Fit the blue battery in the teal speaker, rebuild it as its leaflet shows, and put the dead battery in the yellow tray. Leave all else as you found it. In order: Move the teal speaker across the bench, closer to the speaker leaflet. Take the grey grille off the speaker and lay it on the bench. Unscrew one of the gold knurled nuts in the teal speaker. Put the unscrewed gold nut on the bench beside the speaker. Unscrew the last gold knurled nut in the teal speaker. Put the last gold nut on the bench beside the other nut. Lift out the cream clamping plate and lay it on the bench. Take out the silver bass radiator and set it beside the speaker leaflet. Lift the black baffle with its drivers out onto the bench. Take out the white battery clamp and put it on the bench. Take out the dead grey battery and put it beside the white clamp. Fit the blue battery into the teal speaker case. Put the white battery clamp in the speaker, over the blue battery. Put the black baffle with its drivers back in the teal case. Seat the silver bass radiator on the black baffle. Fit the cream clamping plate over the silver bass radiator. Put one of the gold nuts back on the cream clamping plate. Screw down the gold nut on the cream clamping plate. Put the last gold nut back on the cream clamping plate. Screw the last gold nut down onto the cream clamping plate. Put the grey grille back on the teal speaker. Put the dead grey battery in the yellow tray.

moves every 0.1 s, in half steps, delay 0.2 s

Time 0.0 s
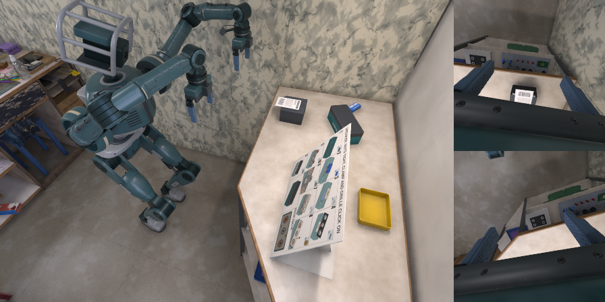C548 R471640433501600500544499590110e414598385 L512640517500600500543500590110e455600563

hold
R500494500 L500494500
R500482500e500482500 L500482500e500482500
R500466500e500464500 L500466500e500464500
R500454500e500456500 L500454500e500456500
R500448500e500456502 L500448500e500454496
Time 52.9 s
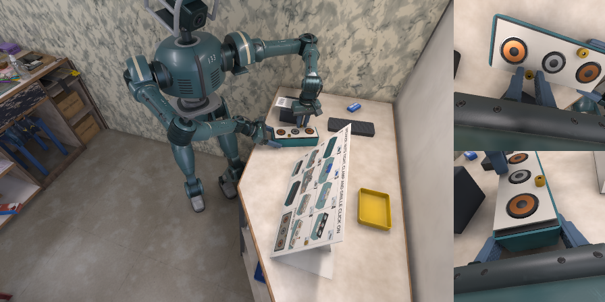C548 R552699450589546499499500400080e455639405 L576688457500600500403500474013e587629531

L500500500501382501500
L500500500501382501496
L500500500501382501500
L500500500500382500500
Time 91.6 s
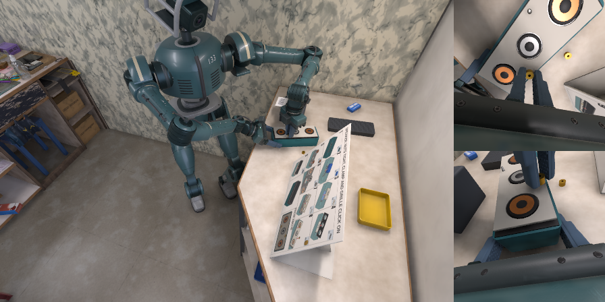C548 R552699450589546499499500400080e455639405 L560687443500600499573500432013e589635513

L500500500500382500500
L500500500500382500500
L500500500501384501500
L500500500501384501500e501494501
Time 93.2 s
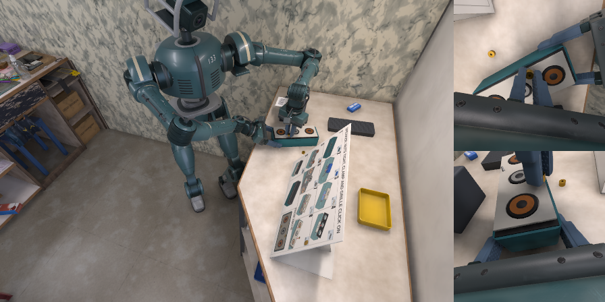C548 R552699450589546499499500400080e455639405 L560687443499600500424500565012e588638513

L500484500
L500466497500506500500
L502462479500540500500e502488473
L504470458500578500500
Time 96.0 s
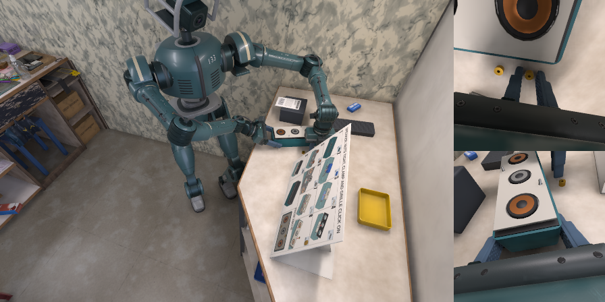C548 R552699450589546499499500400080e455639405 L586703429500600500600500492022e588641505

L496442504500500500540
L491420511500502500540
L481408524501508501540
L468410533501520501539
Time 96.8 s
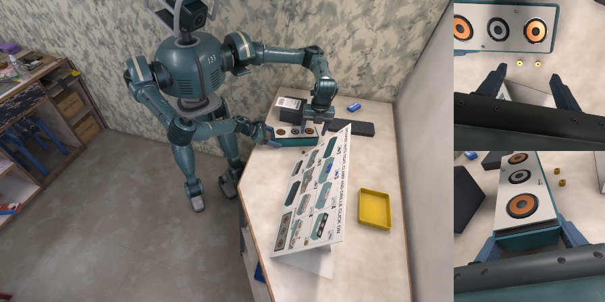C548 R552699450589546499499500400080e455639405 L579675437500600499593500464081e589631513

L457514544500600500500
L464534538500598500500
L477546525501590501500
L488548511501576501500
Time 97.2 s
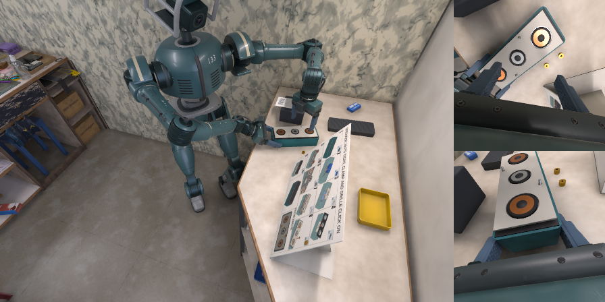C548 R552699450589546499499500400080e455639405 L569676448500600499534499406088e589629521

L496532504500544500500
hold
L500502500500502500500
hold
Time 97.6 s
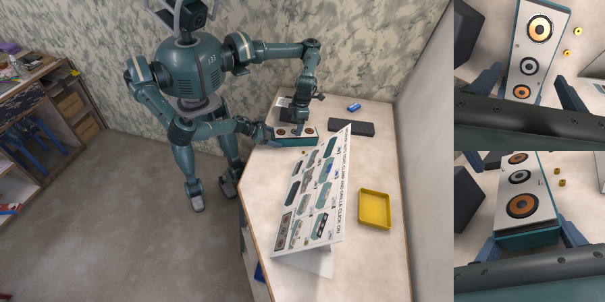C548 R552699450589546499499500400080e455639405 L567683450500600500498500400088e588630522

hold
L500514500
L500526500
L500530500
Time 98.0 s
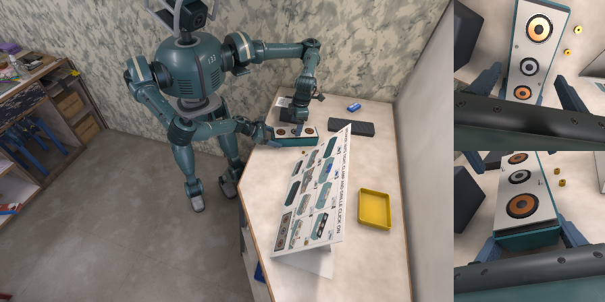C548 R552699450589546499499500400080e455639405 L567684450499600500498500400088e588631522

L500526500500500500489
L500516500
hold
hold
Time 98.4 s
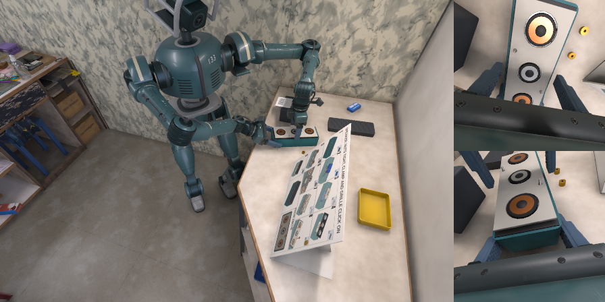C548 R552699450589546499499500400080e455639405 L567690450500600500498500400077e588632522

L500500500500500500487
hold
L501502499
hold
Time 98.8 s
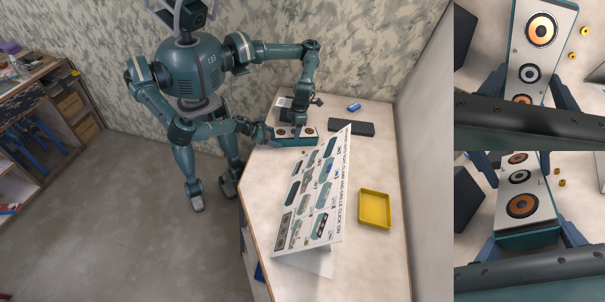C548 R552699450589546499499500400080e455639405 L567690450500600500498500400069e588632522

L500502500500500500494
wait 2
L500492500
L500482500
L500470500
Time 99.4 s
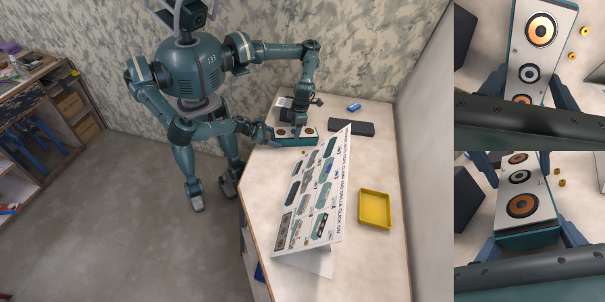C548 R552699450589546499499500400080e455639405 L567689450500600500498500400069e588632522

L504460499500496500500
L523444492500484500500
L546434484500472500500
L575448475500462500500
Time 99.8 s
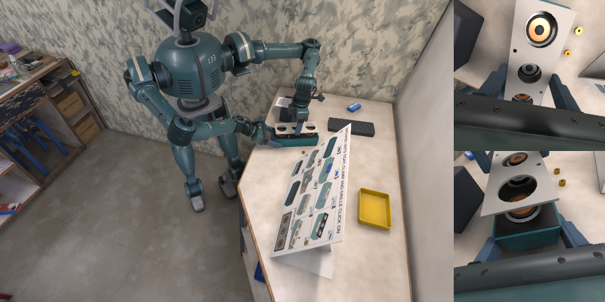C548 R552699450589546499499500400080e455639405 L571678449500600500507500400069e589630522

L601470466500458500500
L614490462500458500500e503500466
L617506460501458499500e504500458
L617522460500456497500
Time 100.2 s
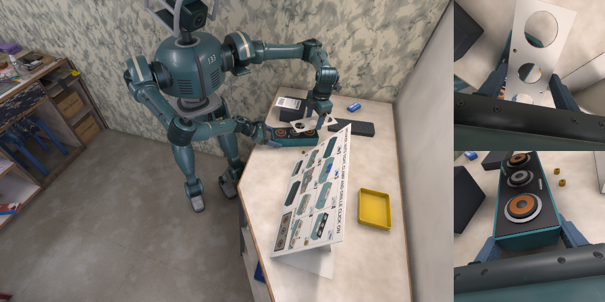C548 R552699450589546499499500400080e455639405 L589672442499600500533500406069e589630517

L612534461500456497500
L610548464499456499500
L602560465499456499500
L590576469500458497500
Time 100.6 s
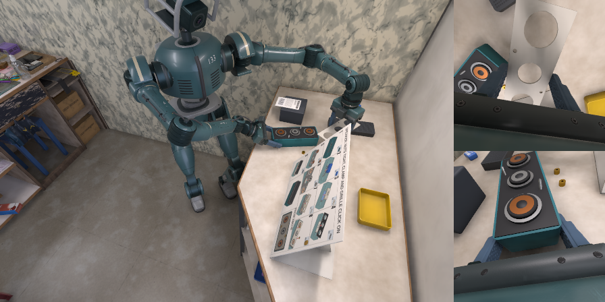C548 R552699450589546499499500400080e455639405 L614679434498600500562501422069e589632505

L574588473500460497500
L548584484500466497500
L526570492500474497500
L511546497500486497500
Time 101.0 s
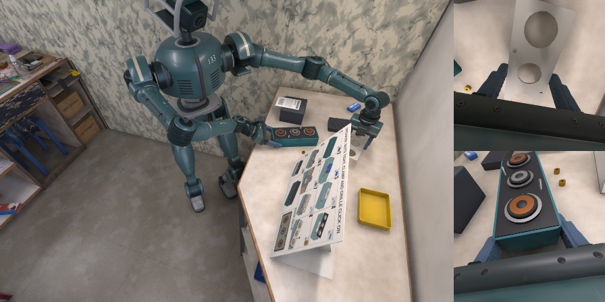C548 R552699450589546499499500400080e455639405 L630697429498600500584501446069e586638490

L504528499
L501516501
L500510500
hold
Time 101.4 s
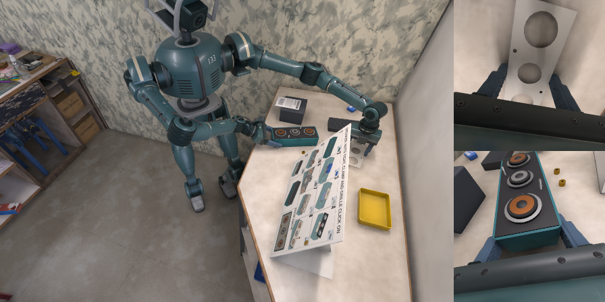C548 R552699450589546499499500400080e455639405 L630703429499600500586500449069e585640488

hold
L500504500500500500514
hold
hold
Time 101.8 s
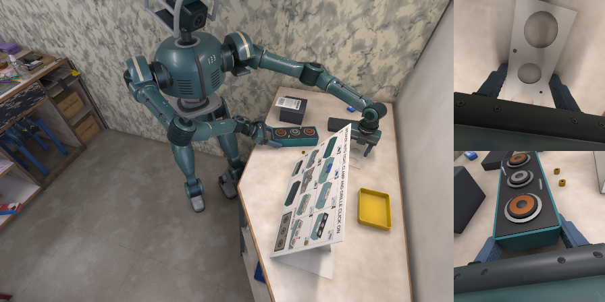C548 R552699450589546499499500400080e455639405 L630703429500600500586500449079e585641488

L500504500
hold
L500502500
L500496500
L500484500
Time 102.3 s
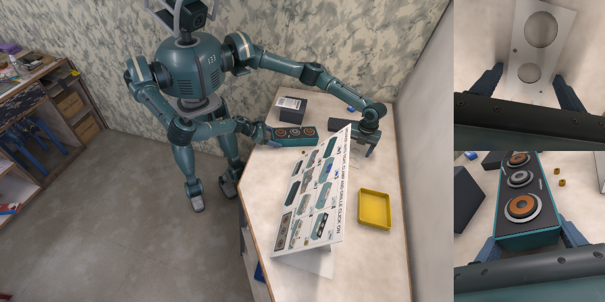C548 R552699450589546499499500400080e455639405 L630703429500600500586500449083e585640488

L494458503500508500476
L481428507500524500500
L459414512500536500500
L435414521500540500500e517470567
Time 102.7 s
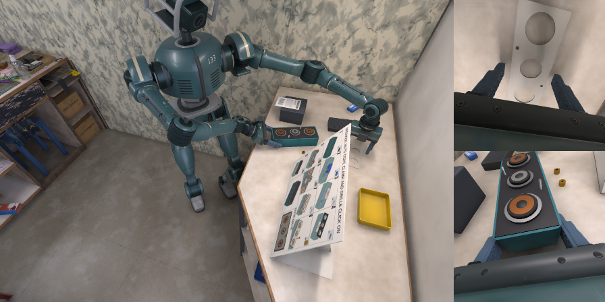C548 R552699450589546499499500400080e455639405 L629694429500600500581500442069e586637492

L415424530500542500500e514472572
L400440535501544501500e509478569
L393454536501544501500e505482562
L389466538501544501500
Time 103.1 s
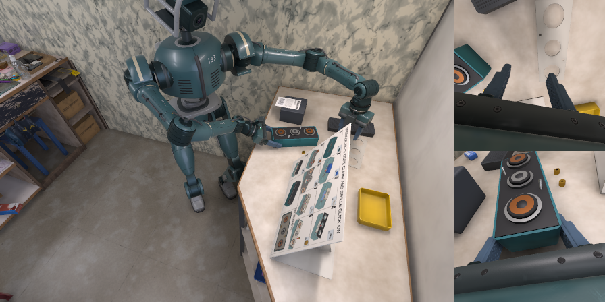C548 R552699450589546499499500400080e455639405 L611677435501600500559499420059e589632507

L385480539500544503500
L382492539501544504500
L385508539503542503500
L390528536501542501500
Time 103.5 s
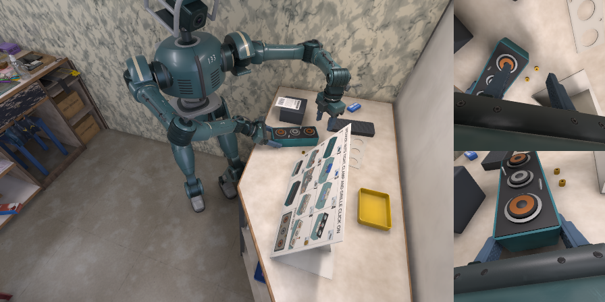C548 R552699450589546499499500400080e455639405 L587672443501600499530499405059e589629518

L412544529500538503500
L447554517500530503500
L473546507501520501500
L490522501
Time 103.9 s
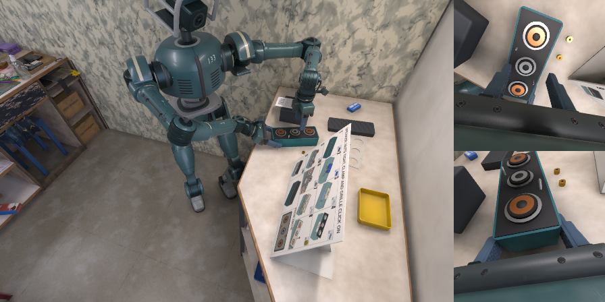C548 R552699450589546499499500400080e455639405 L569680450500600499503499400059e588630522

hold
hold
L500516500
L500530500
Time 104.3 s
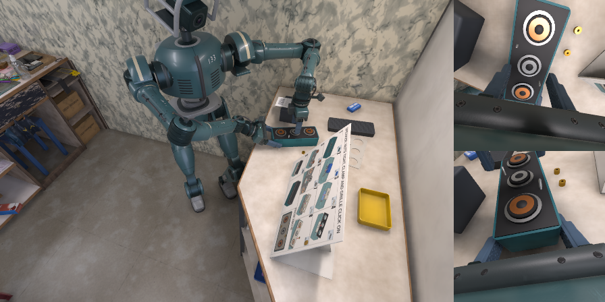C548 R552699450589546499499500400080e455639405 L567683450500600500499500400059e588631522

L500532500
L500526500500500500492
L500516500
L500508500
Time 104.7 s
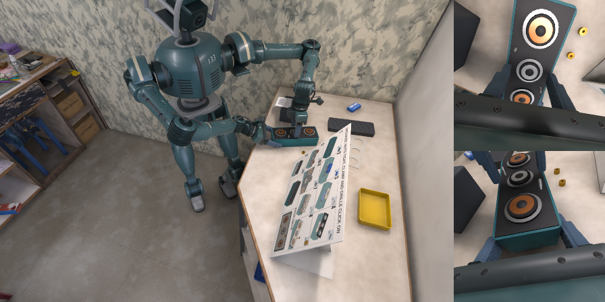C548 R552699450589546499499500400080e455639405 L567689450500600500499500400059e588632522

hold
L501500499500500500488
hold
L500500500
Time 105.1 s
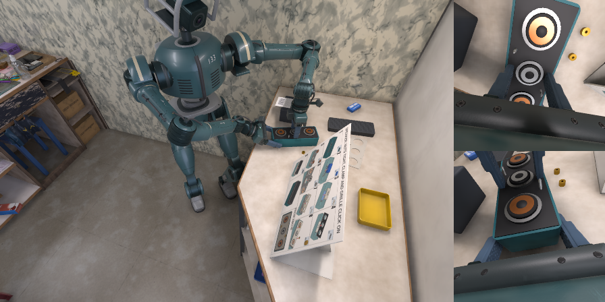C548 R552699450589546499499500400080e455639405 L567690450500600500499500400044e588632522

hold
L500502500500500500496
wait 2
L500490500
L500476500
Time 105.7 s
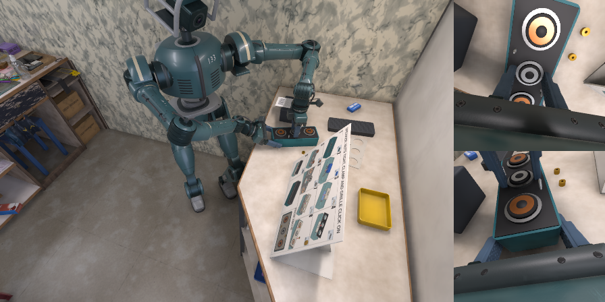C548 R552699450589546499499500400080e455639405 L567690450500600500499500400043e588632522

L500460500
L499448499500504500500
L492432486500524500500
L479424467501544501500e507496449
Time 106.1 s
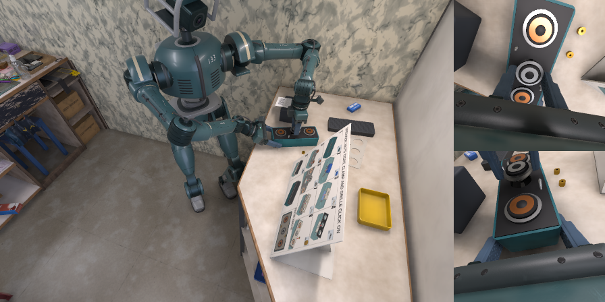C548 R552699450589546499499500400080e455639405 L567684450500600500499500400043e588631522

L457450438501556501500e504506410
L441490413500560500500e498518385
L437534408500562500500
L444566418497562500500
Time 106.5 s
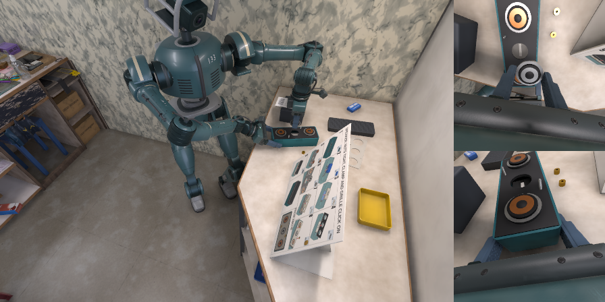C548 R552699450589546499499500400080e455639405 L560671440500600500465500406043e589632504

L456590434497562500500
L467602451497560500500
L481594471499550501500
L490574487499538501500
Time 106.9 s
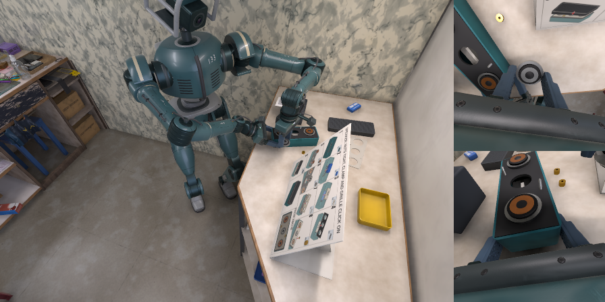C548 R552699450589546499499500400080e455639405 L549686423500600501426500433043e584641488

L499550496497520500500
L500530500499506499500
L501516501
L500510500
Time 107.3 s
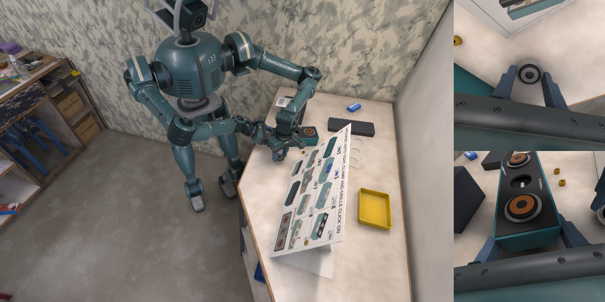C548 R552699450589546499499500400080e455639405 L547700420500600500412500452043e583645487

hold
hold
L501504501500500500512
L501502501
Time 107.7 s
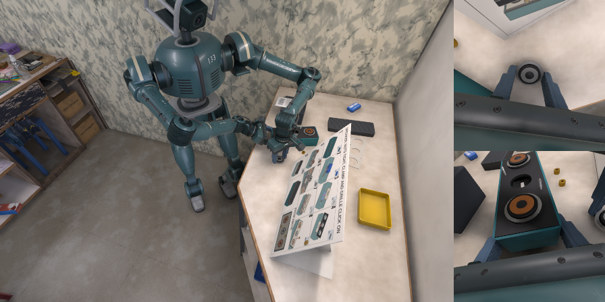C548 R552699450589546499499500400080e455639405 L547702421500600500412500452043e583646487

L500500500
L501494499
L501480499
L501462501500496500460
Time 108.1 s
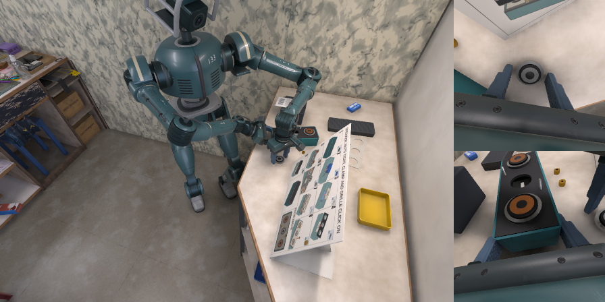C548 R552699450589546499499500400080e455639405 L547701421500600500412500452055e583646487

L504436507501478501460
L512416516501458501460e514460512
L526406536500444500467e521456536
L537410556500438500500
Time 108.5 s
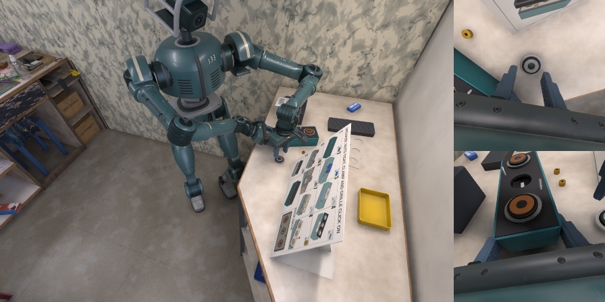C548 R552699450589546499499500400080e455639405 L549686423500600500425500434027e585640488

L550430574501436501500
L559456585503436500500
L562494587503438500500
L556530582501440501500
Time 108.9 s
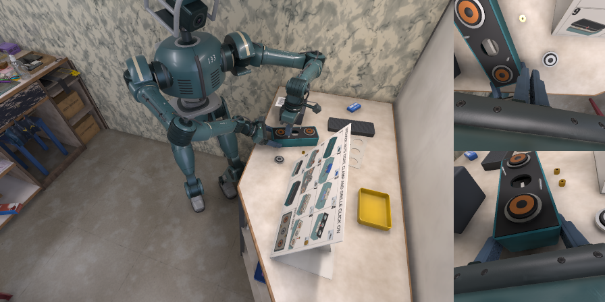C548 R552699450589546499499500400080e455639405 L559673437500600500459499409005e589632505

L539550554500450500500
L518554524501464499500
L504536507501480499500
hold
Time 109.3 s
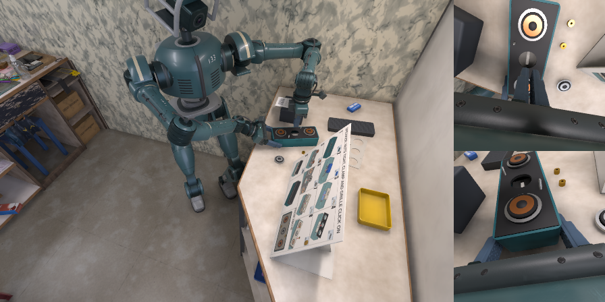C548 R552699450589546499499500400080e455639405 L567681450500600500496500400005e589630522

L500500500500500500500
hold
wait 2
L500518500
L501536499
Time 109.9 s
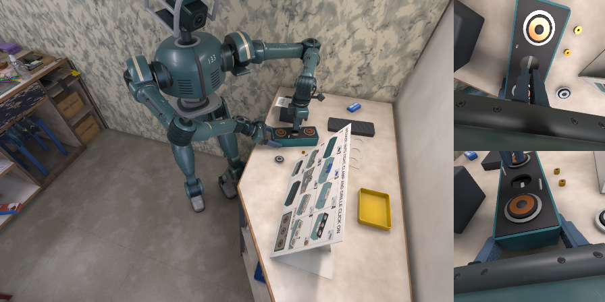C548 R552699450589546499499500400080e455639405 L567683450500600500499500400005e588630522

L501542499
L500536500500500500506
L500520500
L500508500
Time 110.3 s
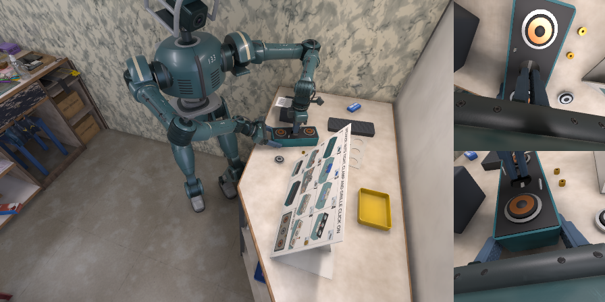C548 R552699450589546499499500400080e455639405 L567690450500600500498500400005e588632522

hold
L500500500500500500510
hold
L500500500
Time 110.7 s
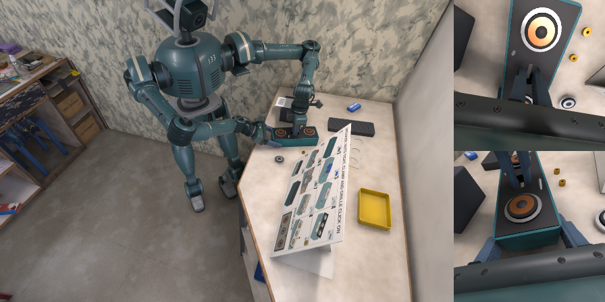C548 R552699450589546499499500400080e455639405 L567692450500600500498500400015e588632522

hold
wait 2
L501484501
L501462501
L501440499
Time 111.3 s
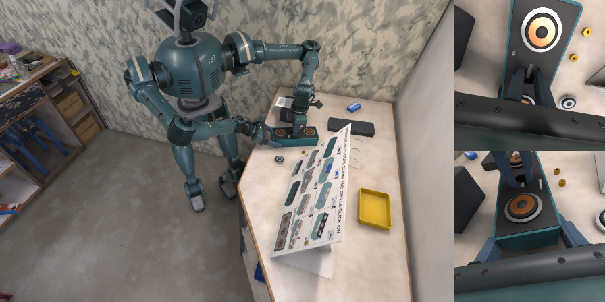C548 R552699450589546499499500400080e455639405 L567691450500600500498500400017e588632522

L501426499500496500500
L510414496500472500500
L521408490501446501500
L553420477501430501500
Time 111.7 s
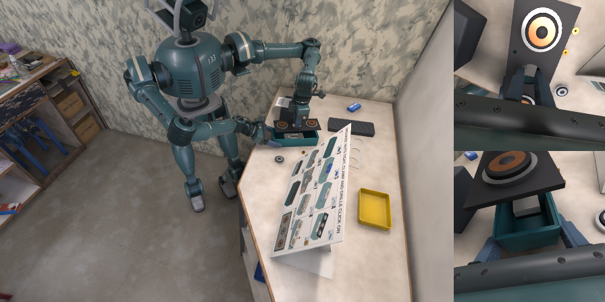C548 R552699450589546499499500400080e455639405 L568675450500600500508500400017e589629522

L583444465500422500500e505488470
L600480459500420500500
L605516457500422500500
L600552459500434500500
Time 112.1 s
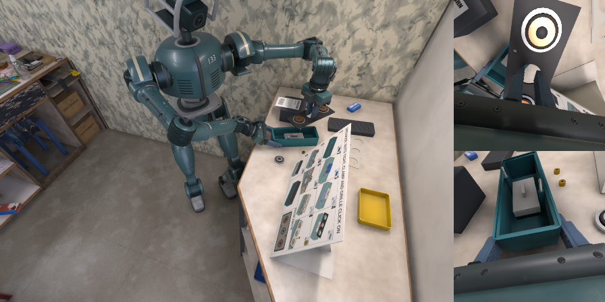C548 R552699450589546499499500400080e455639405 L587663442499600500566500425017e589628516

L587576463501450499500
L570596472500474497500
L554606478
L536608485499500499500
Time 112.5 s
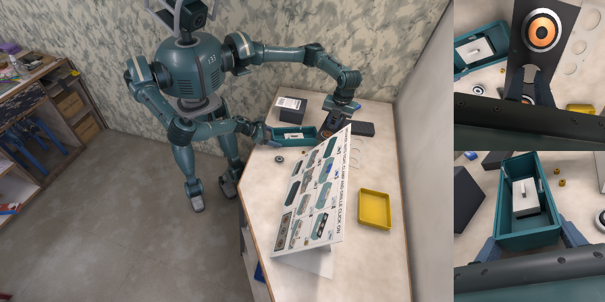C548 R552699450589546499499500400080e455639405 L603677435499600500586501448017e589632509

L520602492
L509580497
L503554500
L500534500
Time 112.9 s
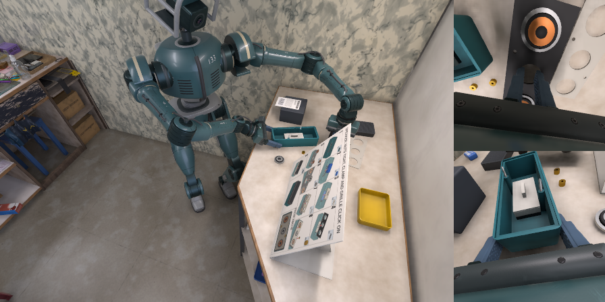C548 R552699450589546499499500400080e455639405 L608698433499600500586501449017e588639506

L500524500
L500512500
hold
hold
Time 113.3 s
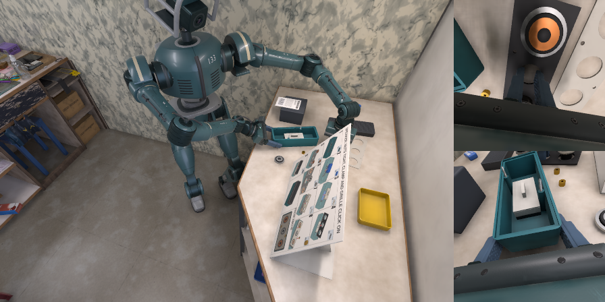C548 R552699450589546499499500400080e455639405 L608703433500600500586500448017e588640505

L500504500500500500491
hold
L500502500
hold
hold
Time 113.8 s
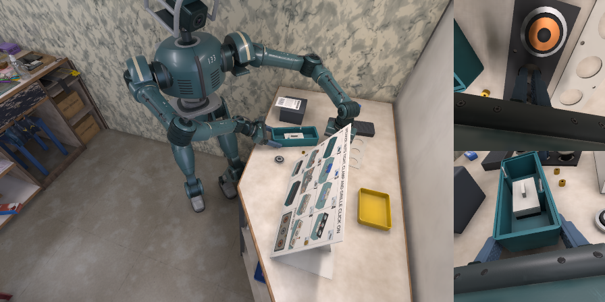C548 R552699450589546499499500400080e455639405 L608703433500600500586500448007e588640505

L500500500
L500494500
L500482500
L500464500
L500450500
L485442493500500500513e504478496
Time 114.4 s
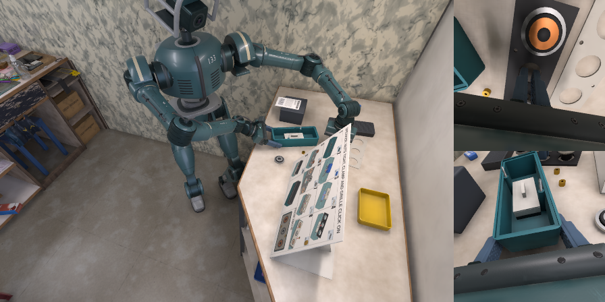C548 R552699450589546499499500400080e455639405 L608700433500600500586500448007e588639506

L459440478e503478486
L428446475500502500500
L401456481501506501500
L390464504501530501500
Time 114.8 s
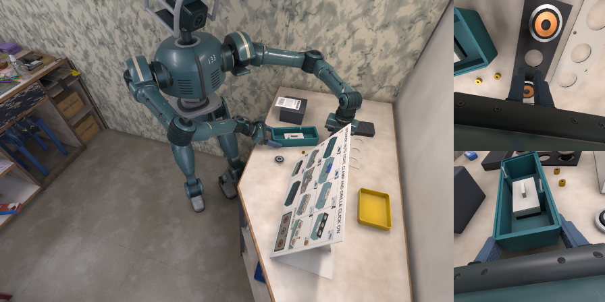C548 R552699450589546499499500400080e455639405 L602688430500600499586500448020e589635505

L389470529500570500500
L401478559500598500500
L416490583500606500500
L440506585501594501500
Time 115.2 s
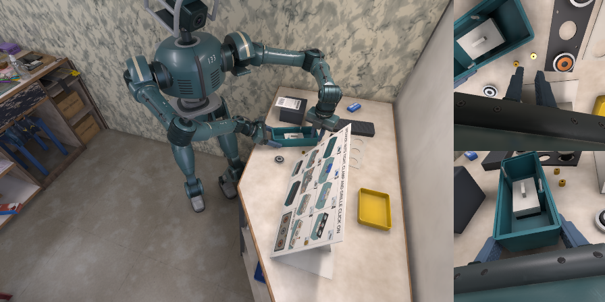C548 R552699450589546499499500400080e455639405 L578680433500600499562499421020e589633509

L468524567501574501500
L487526541501548501500
L495514518501522501500
hold
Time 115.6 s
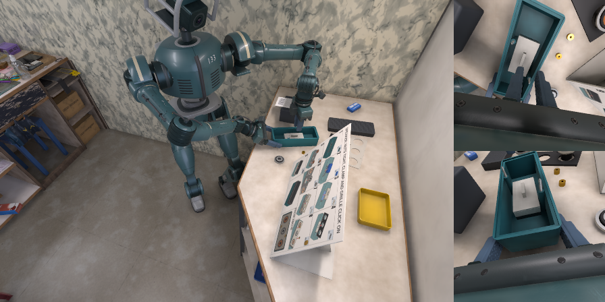C548 R552699450589546499499500400080e455639405 L567682449500600500501500400020e589631522

hold
L501516499
L501532499
L500542500
